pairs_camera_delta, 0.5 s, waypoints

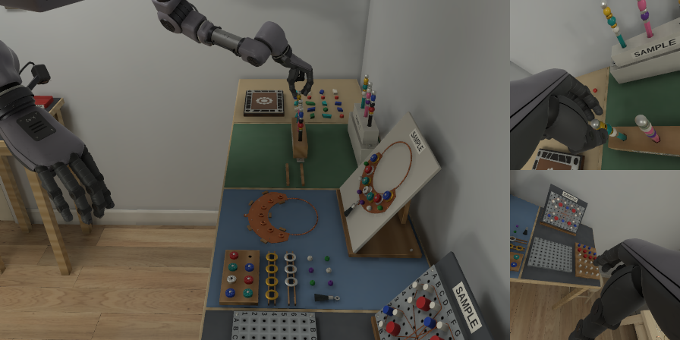R -270 35 684, 1 83 55, 87 26 -42, 96, tips 15 -12 123, 26 105 124, 5 106 125, -16 106 122, -40 102 103. L 146 -255 1505, 1 83 55, -89 27 -38, 21, tips 15 -29 124, 22 -65 126, 5 -65 125, -11 -40 66, -27 -38 59. Base. Camera 777, -1 -83 -55

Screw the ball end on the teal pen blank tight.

R: position x=+0 y=+0 z=+0 | L: position x=-3 y=-2 z=+3 rotation rx=-0.1 ry=+0.0 rz=+0.0 grip=-12 thumb thumb_x=+0 thumb_y=-6 thumb_z=+0 index index_x=+0 index_y=+9 index_z=+0 middle middle_x=+0 middle_y=+7 middle_z=+0 ring ring_x=+0 ring_y=+0 ring_z=+0 little little_x=+0 little_y=+0 little_z=+0
